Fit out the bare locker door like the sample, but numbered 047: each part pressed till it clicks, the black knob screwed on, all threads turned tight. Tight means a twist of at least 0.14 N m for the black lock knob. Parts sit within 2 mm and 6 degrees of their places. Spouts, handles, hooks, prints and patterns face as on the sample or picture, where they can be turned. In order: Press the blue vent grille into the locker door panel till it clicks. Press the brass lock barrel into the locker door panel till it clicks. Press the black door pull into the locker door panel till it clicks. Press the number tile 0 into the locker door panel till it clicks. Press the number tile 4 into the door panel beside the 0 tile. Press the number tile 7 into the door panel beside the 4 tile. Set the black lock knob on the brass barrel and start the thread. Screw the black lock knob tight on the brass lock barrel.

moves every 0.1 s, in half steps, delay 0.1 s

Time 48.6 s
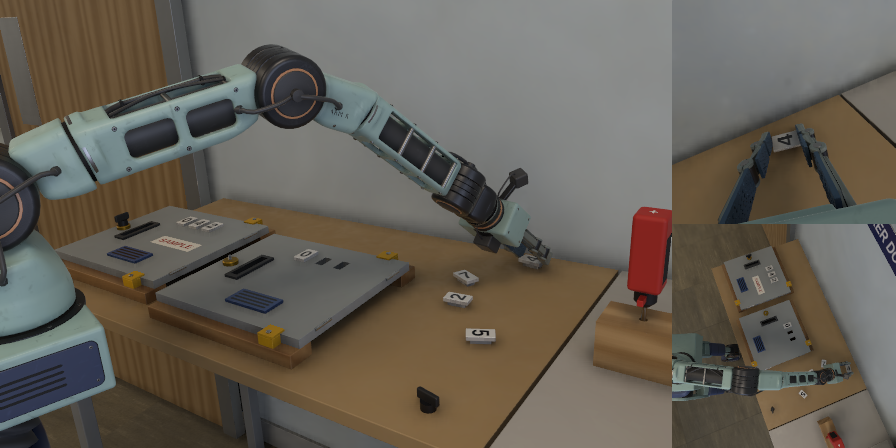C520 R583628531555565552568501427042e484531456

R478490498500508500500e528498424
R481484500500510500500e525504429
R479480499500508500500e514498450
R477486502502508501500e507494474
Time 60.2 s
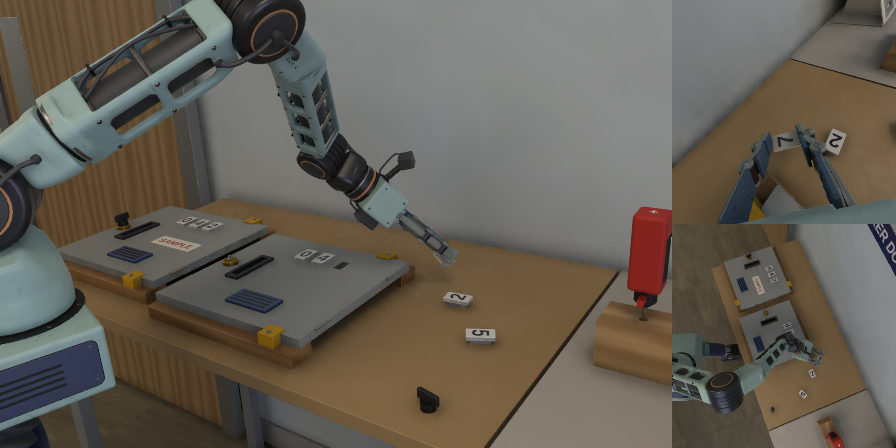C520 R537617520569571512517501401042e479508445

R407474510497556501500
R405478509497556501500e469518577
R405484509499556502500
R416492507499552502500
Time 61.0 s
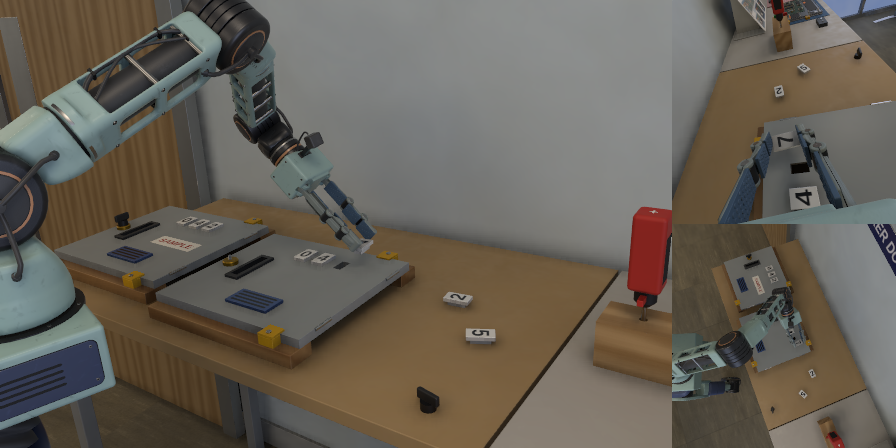C520 R502611524559571462447499415042e466514474

R482516503500510500500
R493516500500504500500
R500512500e506514501
R500510500
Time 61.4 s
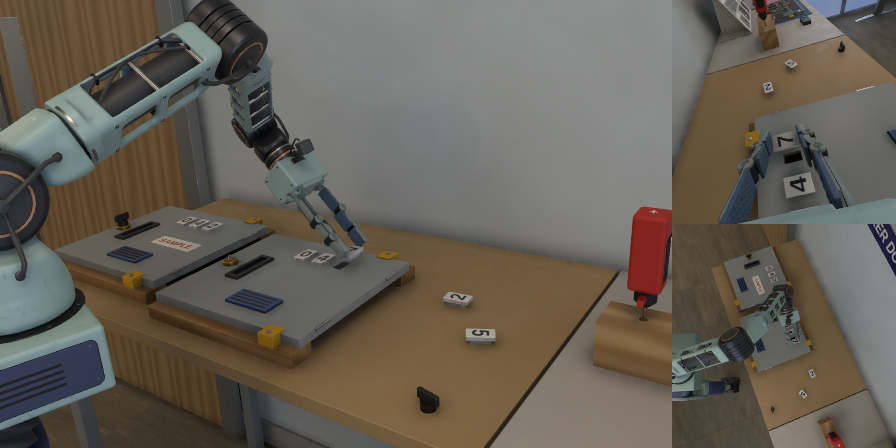C520 R499614524556571457441499420042e464518478

hold
R500500500
hold
hold
hold
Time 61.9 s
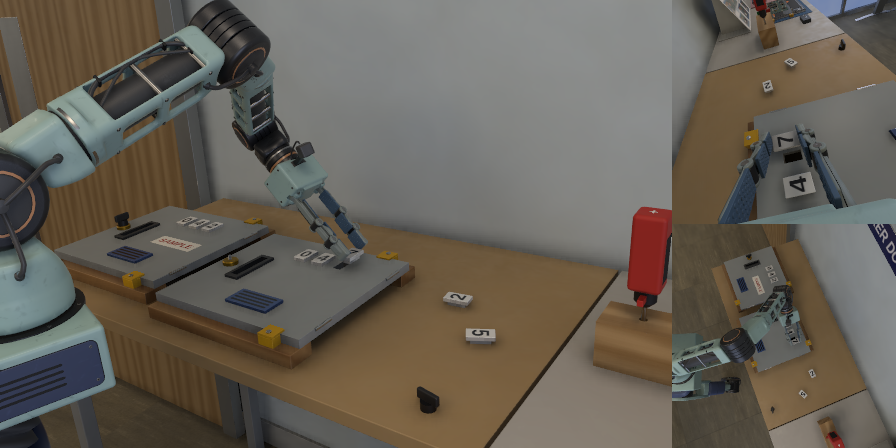C520 R499615524556571457441499419042e465520478

R490502505
R480504509
R479506511
R483506508
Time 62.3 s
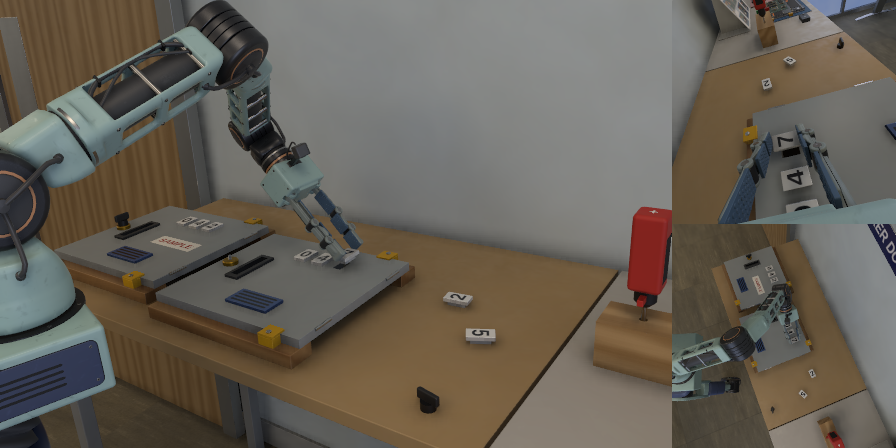C520 R496615526556571457441499419042e463520480

R488506504
R492508505
R496512502
R499514502
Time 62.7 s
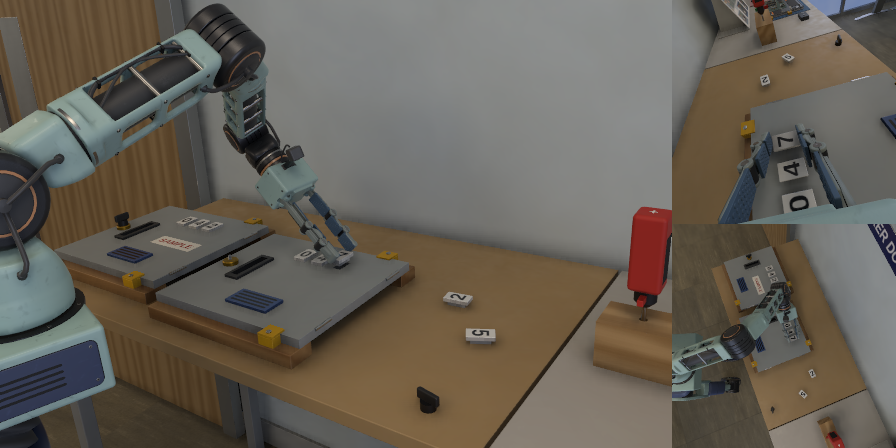C520 R494617526556571457441499420042e463521481

R500516500
R500516500
R500510500
hold
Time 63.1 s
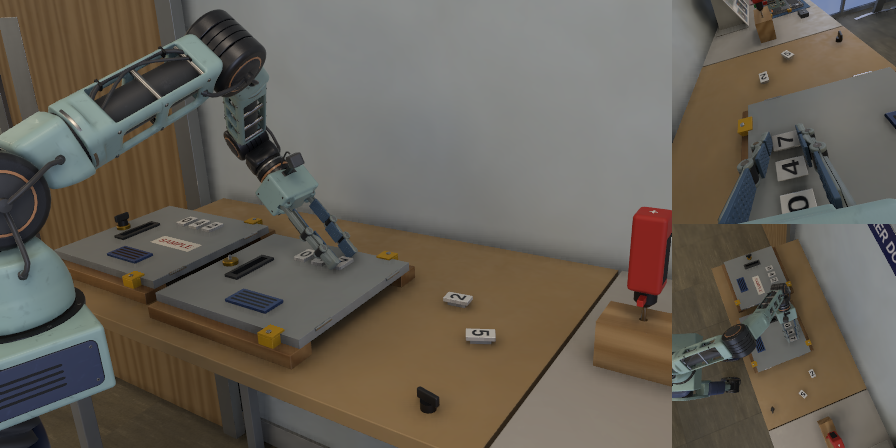C520 R494620526557570457441499420042e462523482

hold
R500514500
R500520500
R500528500
R500536500
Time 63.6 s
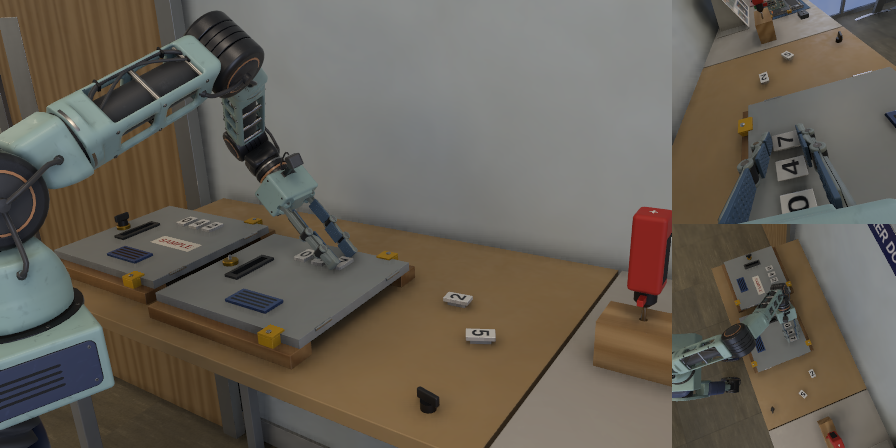C520 R494620526557570457441499420042e462523483

hold
hold
R500522500
R500510500e509498489
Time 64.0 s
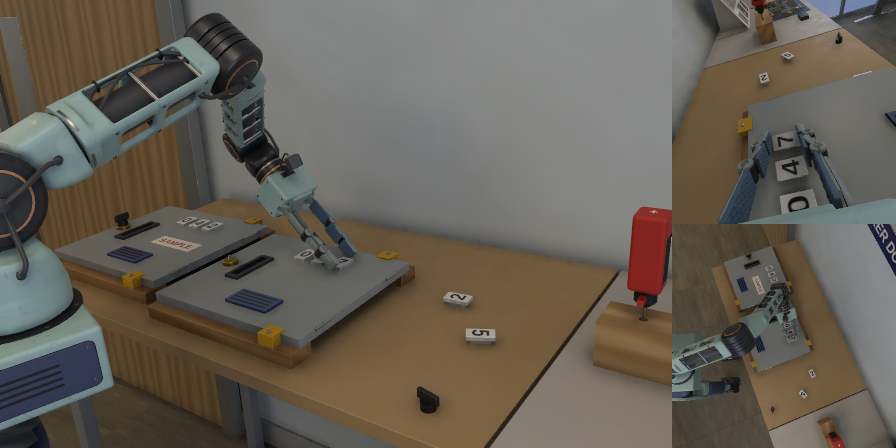C520 R494620526557569457441499420042e462524483

R500502500e510496487
R500498500
R500496500
hold
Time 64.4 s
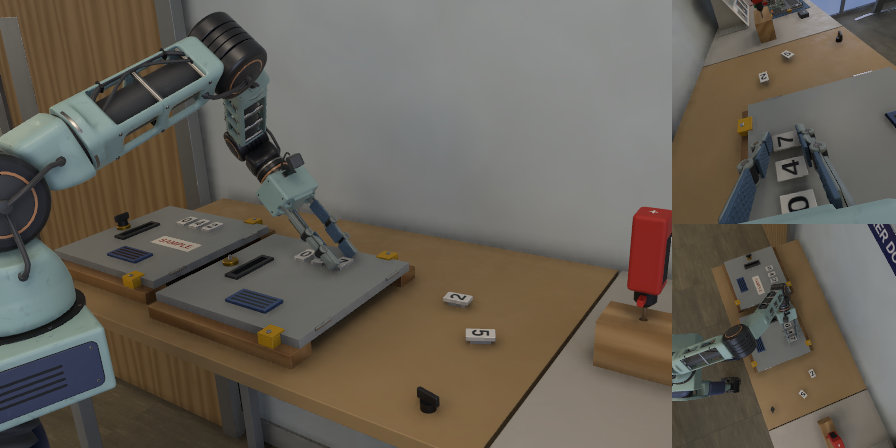C520 R494620526557570457441499420042e463524482

hold
R500498500500500500510
R500500500
hold
hold
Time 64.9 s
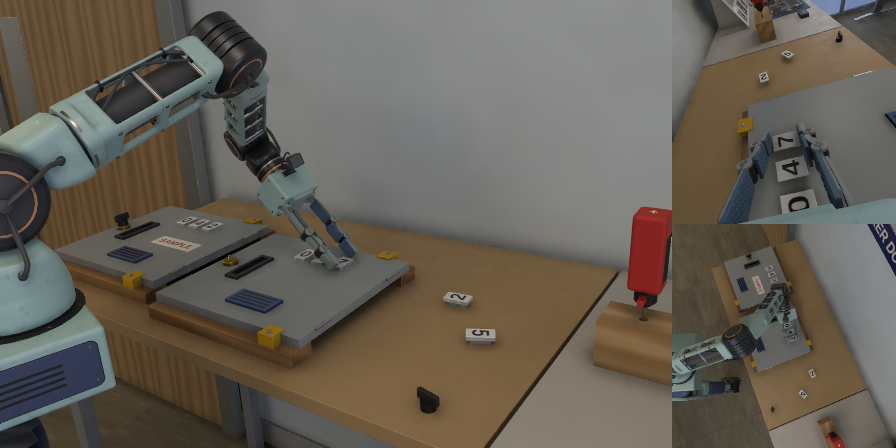C520 R494620526557570457441499420049e463523482

hold
hold
hold
R500486496501500503500
R504472486502500504500
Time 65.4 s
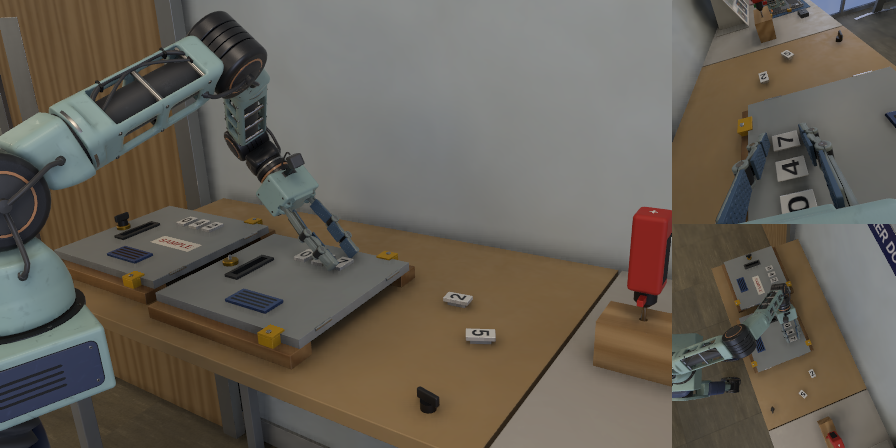C520 R494619526556571457441498420052e463522481

R514468455506504509500
R523476420512506515475
R531482392516508519500e553432380
R534488380517510522500e551440364
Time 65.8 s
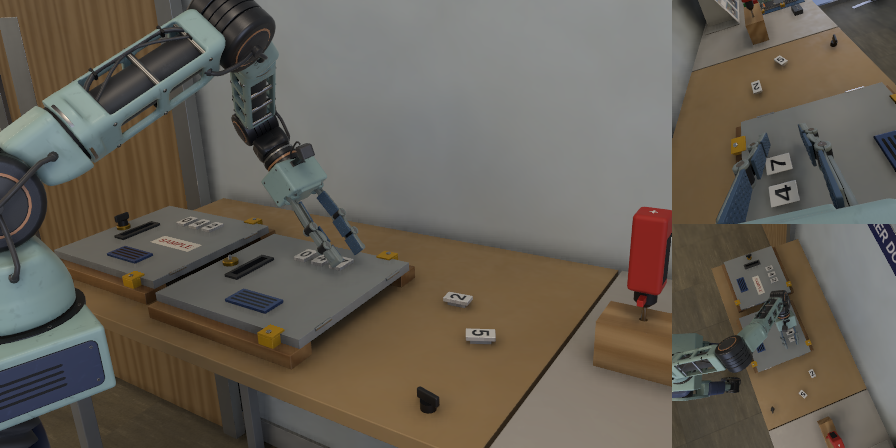C520 R498613511548579462438499422042e471509464

R535496378517512522500e539448362
R537498379518512520500e525454360
R537500375520512522500e514460356
R535502378518510520500e504470361
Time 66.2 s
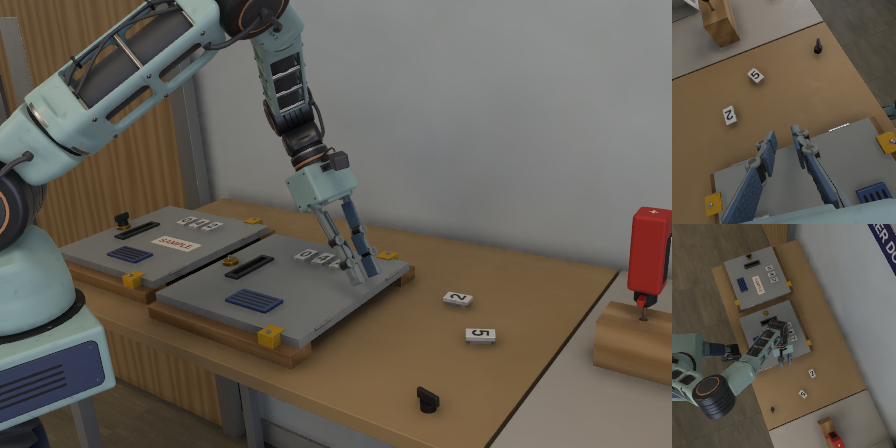C520 R506612484531590471432500427027e477499433

R536506377518510520500e494480362
R535506378520510522500e487490365
R535506378521512520500e481500368
R535508378519512519500e479512374
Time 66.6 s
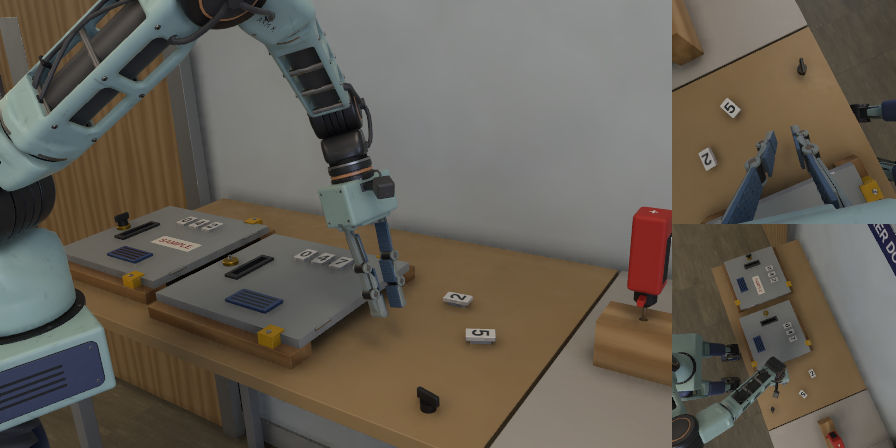C520 R514614458515598484426500432027e474496403

R531512385517510518500e479522386
R530514394517508515500e478528399
R525514414514508511500e481530420
R520516430511506509500
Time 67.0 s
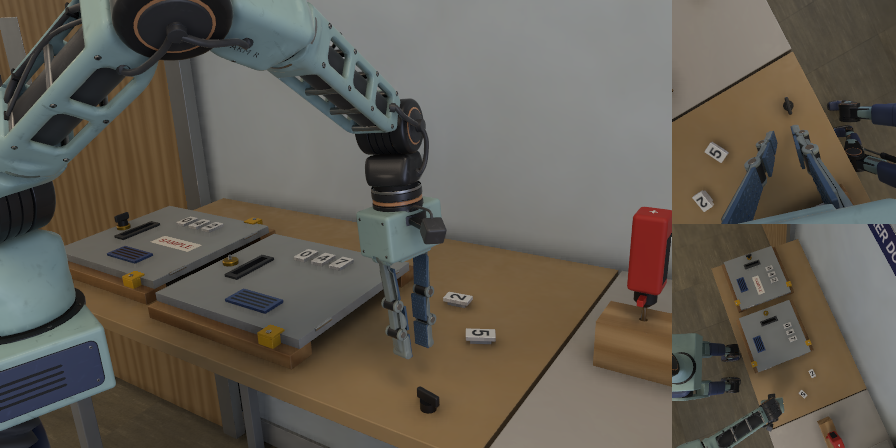C520 R520616438503600495422500437027e470500384

R512516454507504507500
R508514472
R503508488502502501500
hold
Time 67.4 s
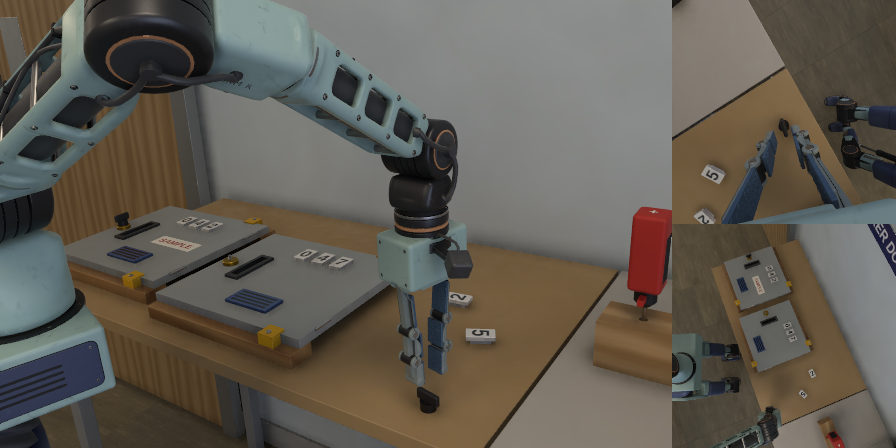C520 R522619429499600501421499439027e468505374

R500500500
hold
hold
hold
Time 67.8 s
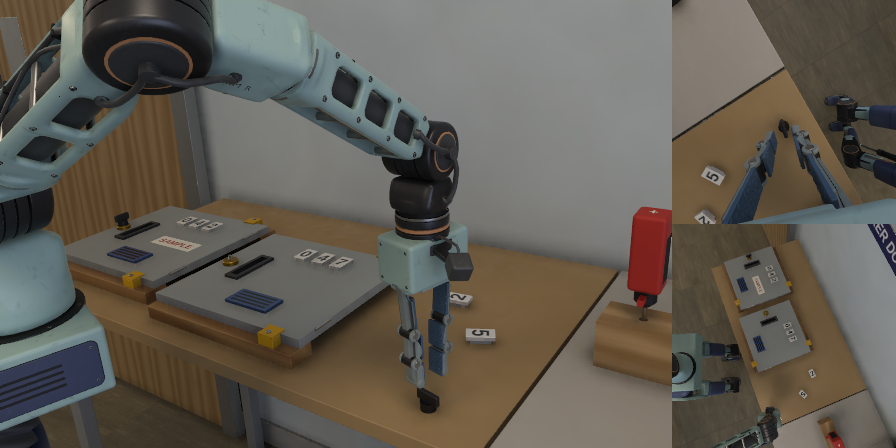C520 R522619429499600501420500439027e468505374

R500510500500496500500
R500522500500494500500
R500534500500494500500
R500536500500496500500
R500530500
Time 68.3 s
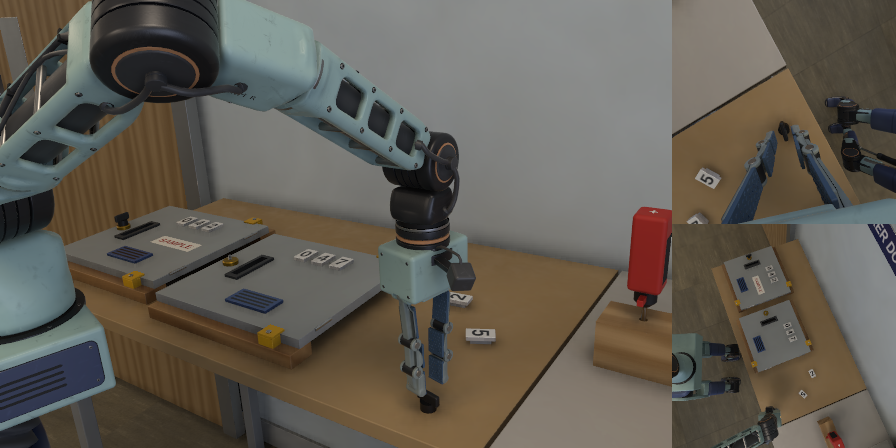C520 R522623429499600501423499437027e470508375

R502518501
hold
hold
R500500500500500500472
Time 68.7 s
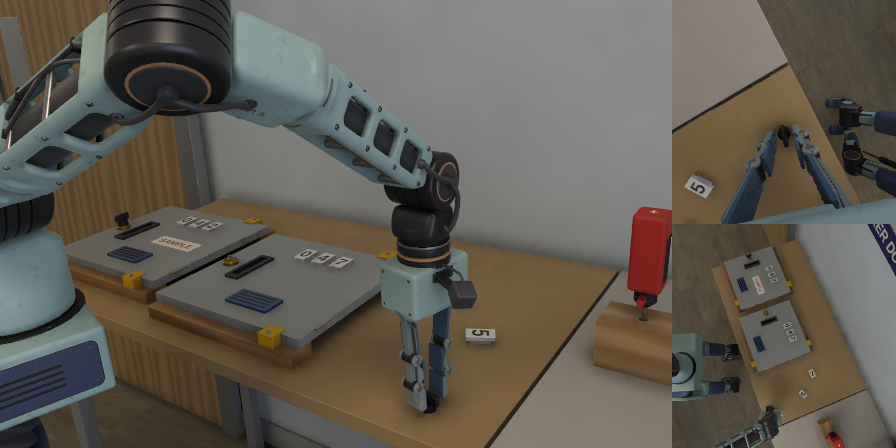C520 R522628429499600501423499436027e471510375

hold
hold
hold
hold
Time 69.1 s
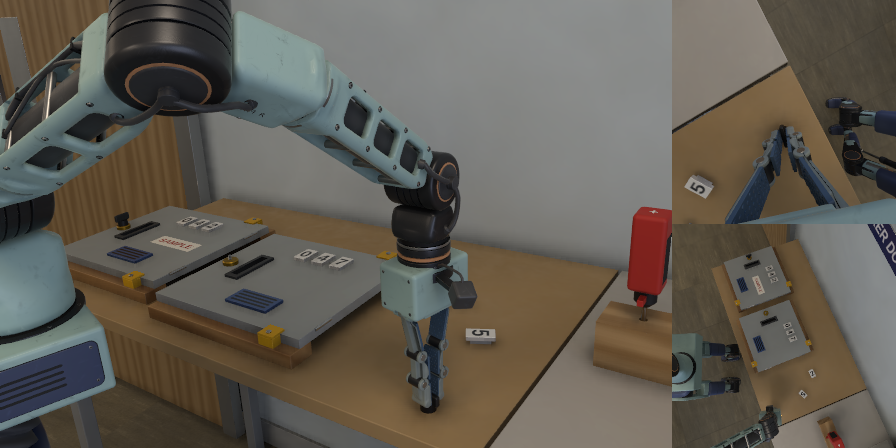C520 R522628429499600501423499436007e471510375

hold
hold
hold
R497486505500498500500
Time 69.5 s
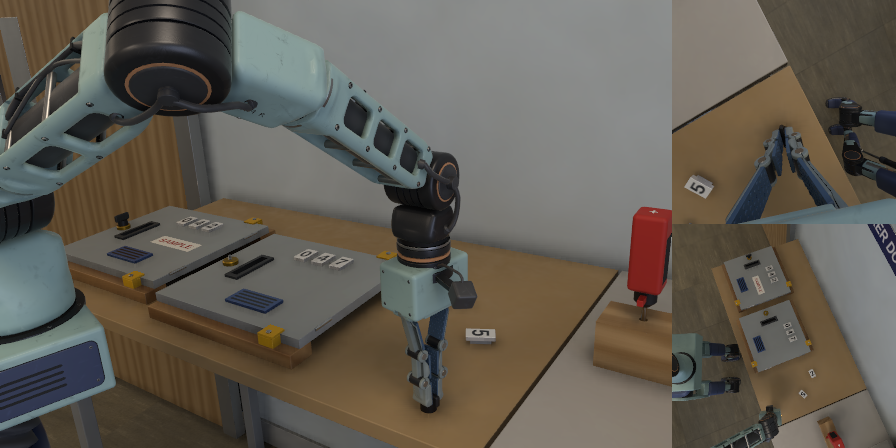C520 R522628429499600501423499436006e471510375

R490472513500494500500e491486499
R473466535498482499500e491480506
R457468558500470500500
R442470579500462500500
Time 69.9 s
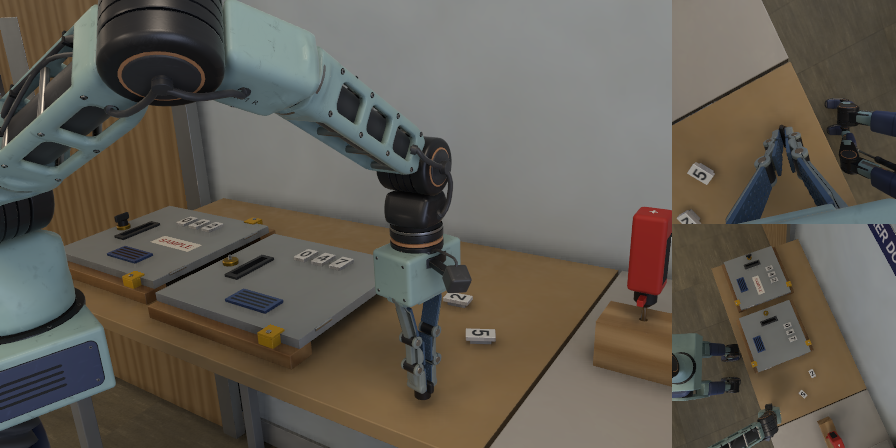C520 R520623432499600500427500432006e470507375

R435476587499458502500e508482533
R430478593499454502500e515488537
R432482592501456503500e517492541
R432484592502456501500e518494547
